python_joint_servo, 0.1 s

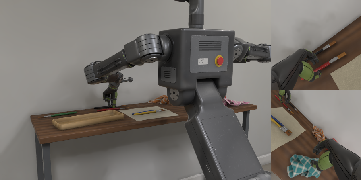R joints 28 85 -39 134 53 -57 46, 386 -300 129, 0 0 -100, 99 17 0, 25, tips 15 27 124, 24 66 126, 7 67 125, -10 40 66, -21 39 60. L joints 66 29 -80 77 39 -60 58, 621 144 31, 0 0 -100, -100 -2 0, 28, tips 15 -25 124, 24 -68 126, 6 -68 125, -10 -40 66, -22 -39 60. Torso joints 404. Base. Camera -835 729 376, 88 -45 -16, -46 -89 0
right.servo_j([0.488, 1.485, -0.688, 2.342, 0.928, -0.993, 0.810])
right.gripper.move(0.025)
right.move_thumb(0.015, 0.027, 0.124)
right.move_index(0.024, 0.066, 0.126)
right.move_middle(0.007, 0.067, 0.125)
right.move_ring(-0.010, 0.040, 0.066)
right.move_little(-0.021, 0.039, 0.060)
left.servo_j([1.147, 0.507, -1.390, 1.336, 0.682, -1.055, 1.005])
left.gripper.move(0.028)
left.move_thumb(0.015, -0.025, 0.124)
left.move_index(0.024, -0.068, 0.126)
left.move_middle(0.006, -0.068, 0.125)
left.move_ring(-0.010, -0.040, 0.066)
left.move_little(-0.022, -0.039, 0.060)
torso.move(0.404)
base.move(0.000, 0.000, 0.000)

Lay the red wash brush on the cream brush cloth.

right.move_middle(0.007, 0.068, 0.125)
right.move_ring(-0.010, 0.041, 0.066)
left.servo_j([1.137, 0.501, -1.392, 1.325, 0.673, -1.044, 1.007])
left.move_little(-0.021, -0.039, 0.060)
